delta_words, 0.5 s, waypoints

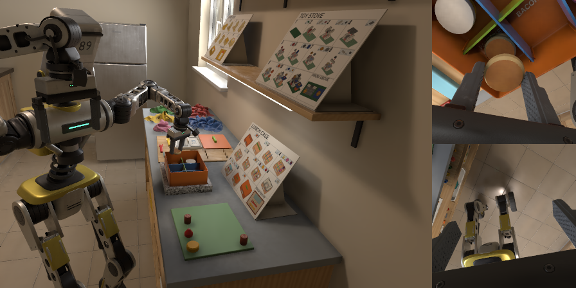R -310 244 638, 0 100 0, -57 0 -82, 110. L -152 566 1308, -15 98 13, -64 0 -77, 45. Base. Camera 697, 3 37 93, 100 -7 0

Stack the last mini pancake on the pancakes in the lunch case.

R right 0 L left 9 away 15 ccw 5 close 1
